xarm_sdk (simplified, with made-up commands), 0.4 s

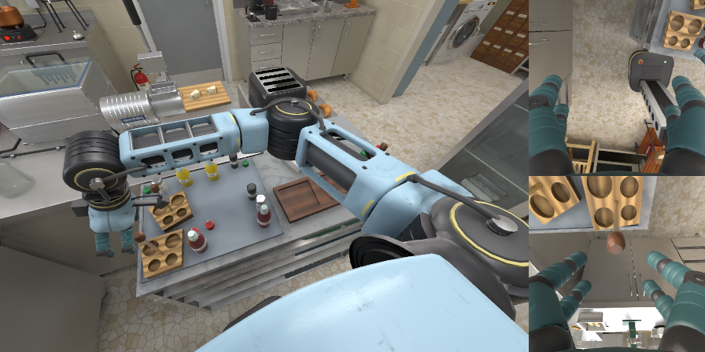R 412 151 201, 7 34 -94, -98 21 0, 62, tips 19 -39 131, 19 39 131, -19 39 131, -19 -39 131. L 357 361 356, 0 0 -100, 0 -100 0, 112, tips 19 66 131, 19 -66 131, -19 -66 131, -19 66 131. Base. Head -30 52. Camera 118 -35 614, 53 -31 -79, -50 -87 0
right.set_servo_cartesian([412.1, 151.4, 200.8, -179.9, 20.1, -102.2])
right.set_gripper_position(468)
right.move_thumb(18.8, -38.9, 131.0)
right.move_index(18.6, 38.8, 130.9)
right.move_middle(-18.6, 38.6, 131.2)
right.move_ring(-18.6, -38.7, 131.0)
left.set_servo_cartesian([357.1, 360.9, 355.9, 179.9, 0.1, 0.0])
left.set_gripper_position(850)
left.move_thumb(18.6, 66.1, 131.0)
left.move_index(18.6, -66.1, 131.0)
left.move_middle(-18.6, -66.1, 131.0)
left.move_ring(-18.6, 66.1, 131.0)
base.move(0.0, 0.0, 0.0)
head.move(-29.9, 52.1)

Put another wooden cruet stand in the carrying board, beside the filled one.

right.set_servo_cartesian([412.4, 150.5, 174.4, -179.9, 20.1, -102.1])
right.set_gripper_position(241)
right.move_thumb(18.8, -21.9, 131.1)
right.move_index(18.6, 22.7, 131.0)
right.move_middle(-18.6, 22.5, 131.3)
right.move_ring(-18.6, -22.6, 131.1)
left.set_servo_cartesian([357.1, 361.0, 355.9, 180.0, 0.1, 0.0])
base.move(0.0, 0.1, 0.0)
head.move(-29.8, 52.0)
